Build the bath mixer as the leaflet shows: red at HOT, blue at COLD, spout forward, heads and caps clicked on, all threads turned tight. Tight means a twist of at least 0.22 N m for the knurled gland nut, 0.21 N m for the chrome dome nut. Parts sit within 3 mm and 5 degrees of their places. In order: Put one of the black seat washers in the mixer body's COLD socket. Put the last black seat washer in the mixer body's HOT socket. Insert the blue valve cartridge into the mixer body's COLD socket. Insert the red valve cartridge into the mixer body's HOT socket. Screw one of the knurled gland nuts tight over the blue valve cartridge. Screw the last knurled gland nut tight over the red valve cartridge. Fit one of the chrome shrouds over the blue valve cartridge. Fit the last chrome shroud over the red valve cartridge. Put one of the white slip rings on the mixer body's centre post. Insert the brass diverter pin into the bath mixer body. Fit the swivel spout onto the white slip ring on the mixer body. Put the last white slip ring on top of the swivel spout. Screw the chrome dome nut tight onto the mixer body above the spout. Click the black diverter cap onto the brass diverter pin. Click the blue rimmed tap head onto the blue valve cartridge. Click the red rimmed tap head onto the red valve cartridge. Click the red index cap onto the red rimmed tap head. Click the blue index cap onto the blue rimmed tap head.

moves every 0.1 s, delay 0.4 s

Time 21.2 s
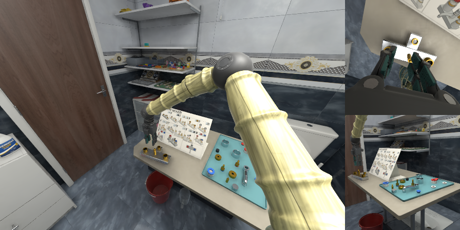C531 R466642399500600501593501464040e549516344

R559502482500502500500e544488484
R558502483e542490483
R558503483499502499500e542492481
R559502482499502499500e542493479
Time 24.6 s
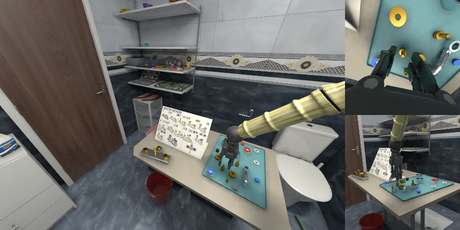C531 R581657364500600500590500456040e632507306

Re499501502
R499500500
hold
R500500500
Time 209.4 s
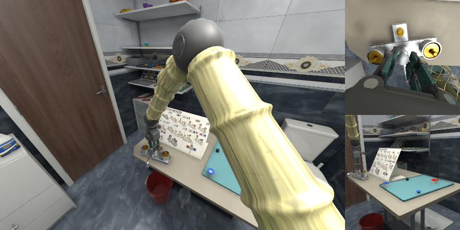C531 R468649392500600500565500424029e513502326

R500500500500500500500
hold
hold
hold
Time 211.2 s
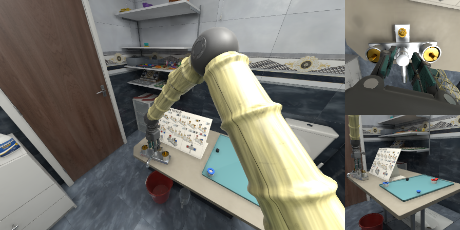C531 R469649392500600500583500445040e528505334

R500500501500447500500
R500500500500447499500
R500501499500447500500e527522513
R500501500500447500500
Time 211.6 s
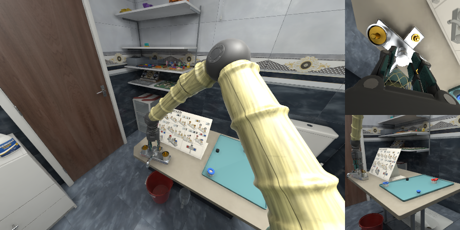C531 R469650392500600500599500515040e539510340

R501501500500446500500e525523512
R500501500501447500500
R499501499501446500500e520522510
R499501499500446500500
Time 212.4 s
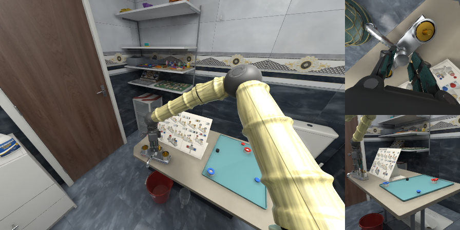C531 R469650392500600500481500598040e561528350

R500501500500447500500e511519506
R500501500500447500500
R500500500501448500500e509516504
R500501499501451500500
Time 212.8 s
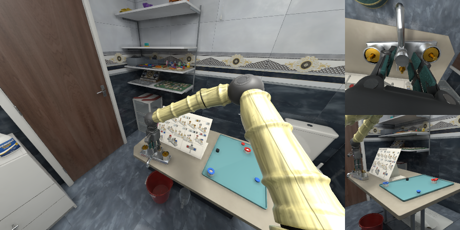C531 R469650392500600500411500545040e568538354

R500501499500456500500e506513503
R500500500500465500500
R500500501500481500500
R500500500
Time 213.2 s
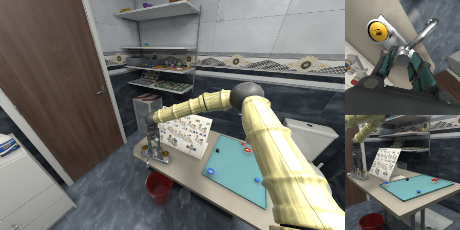C531 R469651392500600500403500477040e571543355

hold
R500500499500500500500
R500500500500500500460
hold
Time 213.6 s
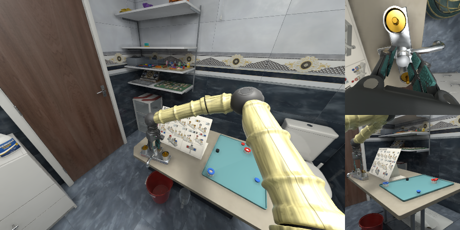C531 R469651393500600500426500433040e573547356

hold
hold
R500500500500505500500
R500500500500520500500e498497499
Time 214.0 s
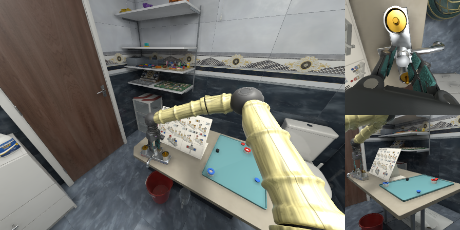C531 R468651392500600500426499433029e573547356

R500500500500535500500
R500500500500544500500e494490498
R500500500500550500500
R500500500500552500500e491486497
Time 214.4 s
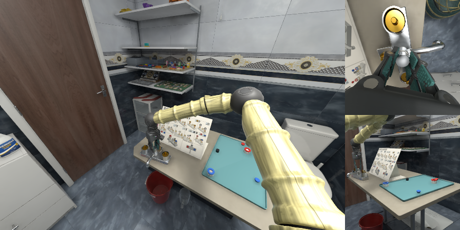C531 R468651392500600500422499438029e573547356

R500500500499553500500
R500500500499554500500e489483495
R500500500500554500500e488483495
R499500500500554500500
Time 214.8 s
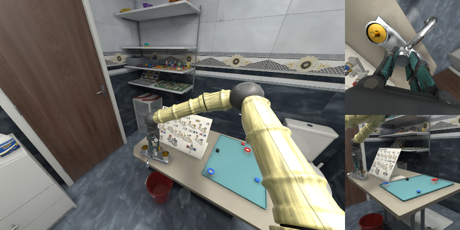C531 R469651392500600500400500501029e570542355

R499500500499554500500e485481494
R499500500500554500500
R499500501500554500500e483482493
R499500501499553500500
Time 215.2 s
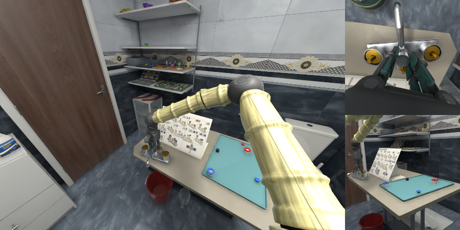C531 R469651392500600500432500573029e566535353

R499500501499553500500
R499500501500554500500e478480490
R499500501500554500500
R499500501500554501500
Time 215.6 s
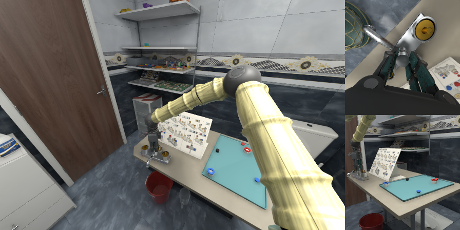C531 R469651392500600500507500600029e559527350

R499500501500554501500e473482487
R499500502499554501500
R499500502500553501500
R499500502500553501500e470484485
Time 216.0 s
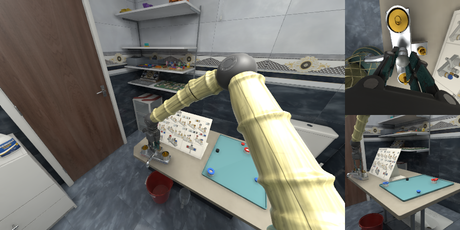C531 R469651392500600500583500556029e546516344

R499500502500554501500
R500500502500554501500e468487484
R500500502501552500500
R500500502501547500500e471492485
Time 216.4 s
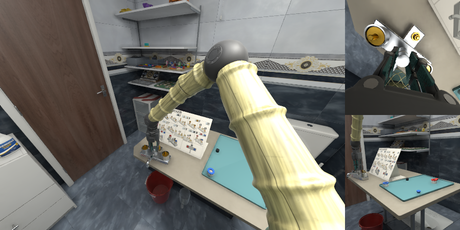C531 R469651392500600500599500489029e537510340

R500500502501537500500
R500500502501520500500
R500500502501507500500
hold
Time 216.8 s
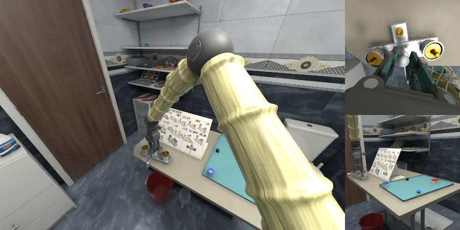C531 R469652392500600499563499422029e523505333

hold
R500500500500500500500
hold
hold
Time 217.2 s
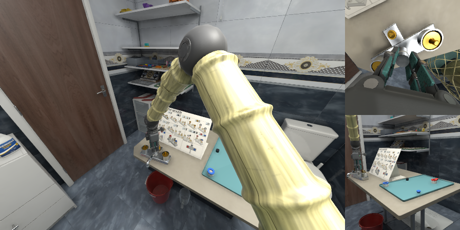C531 R469652392500600499539499408029e517504329

hold
R500500500500499500512
hold
R500500500500500500500
hold
R500500500500498500500
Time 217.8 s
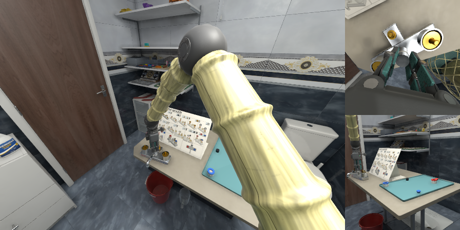C531 R469652392500600499539499408029e517503329

R500500500501484500500
R500500501501468500500
R500500501500456500500e529508515
R500500500500450500500
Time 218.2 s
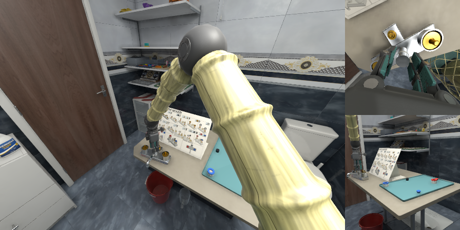C531 R469652392500600499539499408041e517504329

R500500500500447500500e534512517
R500500499500446499500
R499499500501447500500e533516517
R499500500500447500500
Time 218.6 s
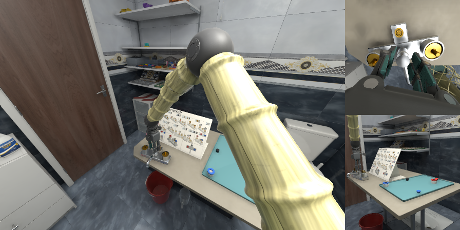C531 R469652392500600500574500432041e524505333

R501500500500447500500
R500500500500447500500e529520514
R499500499500446500500
R500500500501447500500e525521512
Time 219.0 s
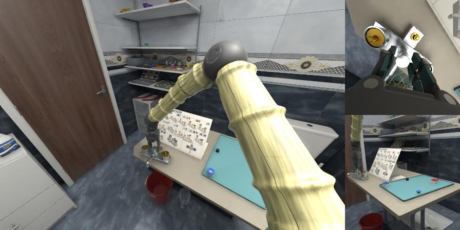C531 R469651392500600500600500506041e539511340

R500500500501447500500
R500500499500447500500
R500500499500446500500e520522509
R500500500501447500500
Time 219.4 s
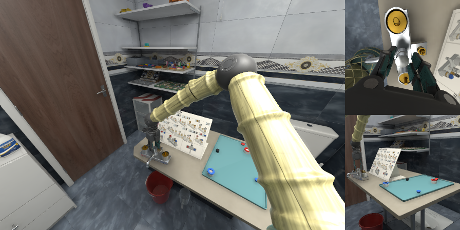C531 R468652392500600500564500577041e551520347

R500501500501447500500e516521508
R500500500500446500500
R500500500500446499500e513519506
R500500500501446500500
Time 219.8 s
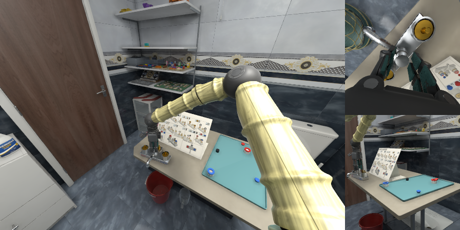C531 R469651392500600500489500599041e560528351

R499500499500447500500e510518505
R500500499500447500500
R500500500501448500500e510516504
R500500500501448500500
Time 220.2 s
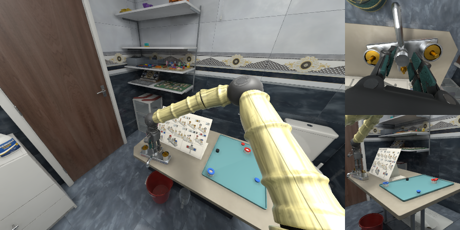C531 R469651393500600500415500552041e568538354

R499500500500453500500e506513503
R499500500500460500500
R500500500500475500500
R500500499500491500500
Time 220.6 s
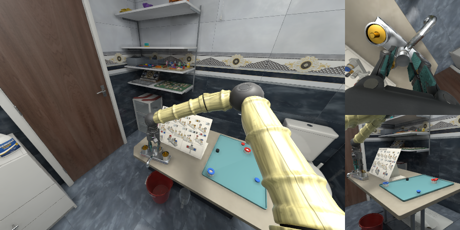C531 R469652392500600500401500485041e571544355

R500500499
hold
R500500500500500500460
hold
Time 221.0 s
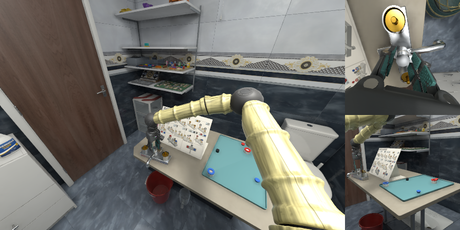C531 R469652392500600500426500433041e573548356

hold
hold
R500500500500501500500
R500500500500514500500e499500500
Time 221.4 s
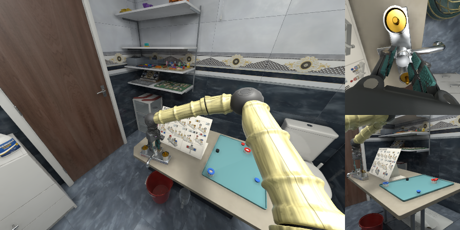C531 R469652392500600500426500433036e573548356

R500500500500530500500
R500500500500541500500e494490498
R500500500500548500500
R500500500499551500500e492487497
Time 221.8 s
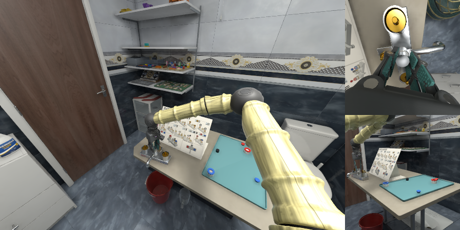C531 R469652392500600500424500435029e573548356

R500500500499553500500
R500500500499554500500e491485496
R499500500499554500500
R499500500499554500500e489485496
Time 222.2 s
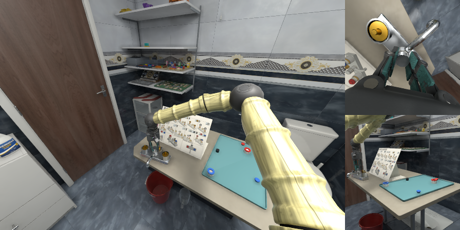C531 R469652392500600500400500493029e571544356

R499500500500554500500
R499500500500554500500e487483494
R499500501499553500500
R499500501499554501500
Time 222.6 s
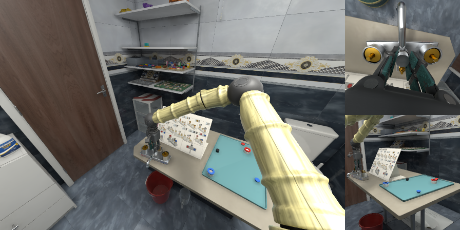C531 R469652392500600500426500567029e566537354

R499500501500554501500e481480492
R499500501500554500500
R499500501499553500500e478481490
R499500501499554500500
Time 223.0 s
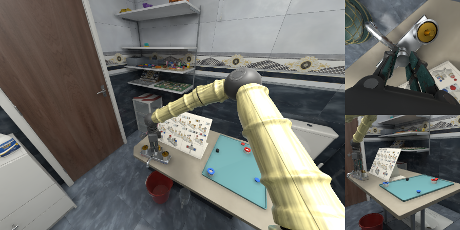C531 R468652392500600500498500600029e560529351

R499500501500554500500e475482488
R499500501500554501500
R499500501500553501500
R499500501500554500500e469483485
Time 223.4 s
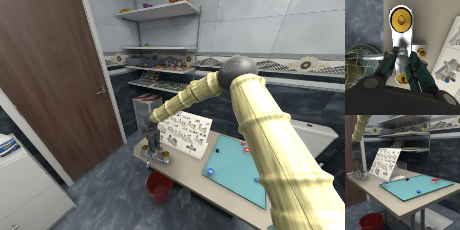C531 R469652392500600500571500570029e551520347

R499500501500554500500
R499500501500554500500
R500500502500553500500e467487483
R500500502501549500500
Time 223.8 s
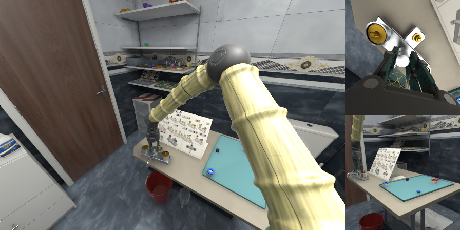C531 R469652392500600499600500497029e540512341

R500500502501542500500e473493487
R500500502501527500500
R500500502501511500500
hold
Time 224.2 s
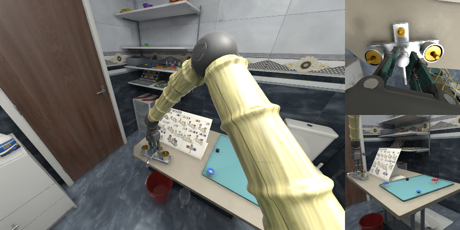C531 R469652392500600499568500426029e526506335

hold
R500500500500500500500
hold
hold
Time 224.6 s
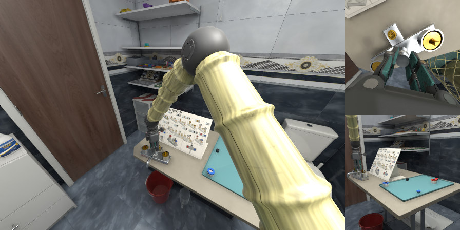C531 R469652392500600500540500408029e519504331

hold
R500500500500500500500
hold
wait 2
R500500500500499500512
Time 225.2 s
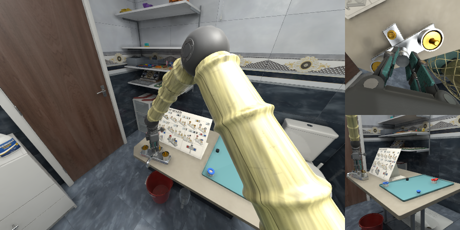C531 R469652392500600500539500408029e519504330

hold
hold
hold
R500500499500499500500
R500500500500485500500
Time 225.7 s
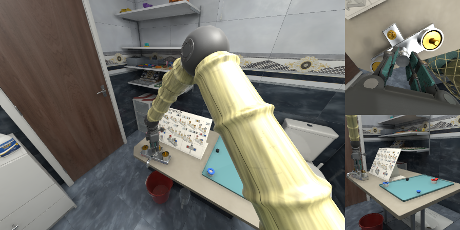C531 R469652392500600500539500408037e519504330

R499500501501469499500
R500500501501457499500e526508514
R500500500500450500500
R501500500500447500500
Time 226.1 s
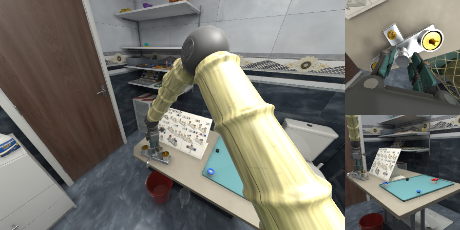C531 R469652392500600500542500409041e519504330

R500500500500447500500
R499500500500447500500e533517516
R500499500500446500500
R501500500500447500500e530519515
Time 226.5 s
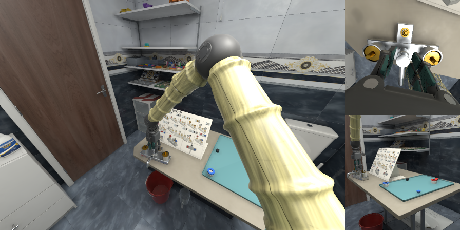C531 R469652392500600500589500455041e529507336

R500500500500447500500
R499500499501446500500e526521513
R499500499501446500500
R501500500500447500500e523521510
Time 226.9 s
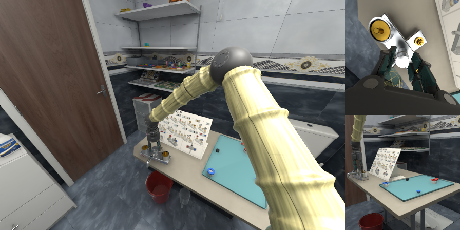C531 R469652392500600500590500543041e546516344

R500500500500447500500e521522510
R500501499500446500500
R500500500501446500500e517521508
R500500500501447500500
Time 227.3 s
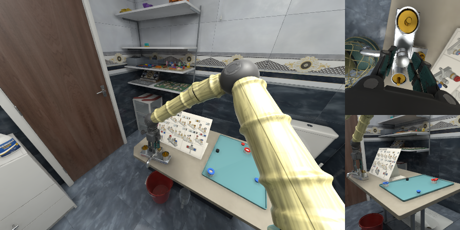C531 R468652392500600500540500591041e554523348

R500500500500447500500e514519506
R499500499500446500500e513519506
R500500499501446500500
R500500499501446500500e510518505
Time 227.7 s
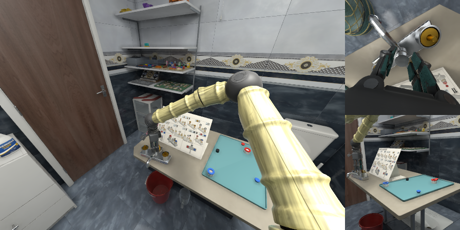C531 R469652393500600500462500592041e563532352

R500500500501447500500
R500500501500447500500e509517504
R499500500500448500500
R499500499500453500500e506514503
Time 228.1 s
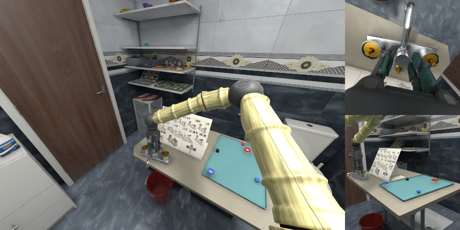C531 R469652392500600500407500536041e568539354

R500500499501459500500
R501500500501473500500
R500500500500489500500
hold
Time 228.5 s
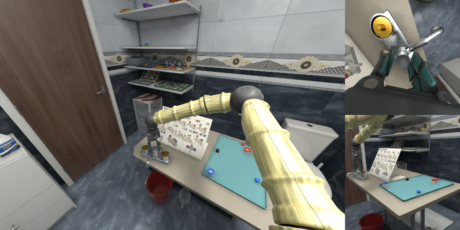C531 R468652392500600500409500460041e572546356

hold
R500500500500500500460
hold
hold
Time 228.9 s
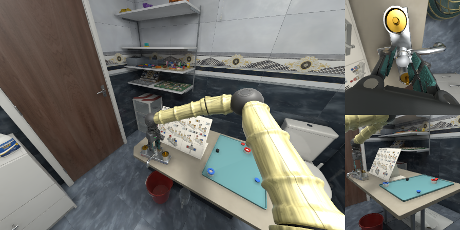C531 R469652392500600500426500433041e574549357

hold
R500500500500501500500
R500500500500512500500e499499500
R500500500500528500500
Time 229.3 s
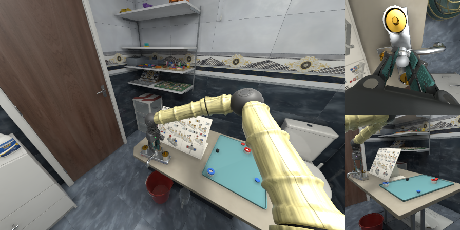C531 R469652392500600500426500432029e574549357

R500500500500541500500e495490498
R500500500500548500500
R500500500500550500500e493487497
R500500500499550500500
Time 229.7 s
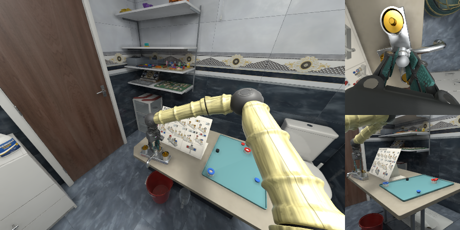C531 R469652392500600500418500443029e574549356

R500500501499551500500e491487497
R500500501500551500500
R500500501500551500500e490485496
R500500501500551500500
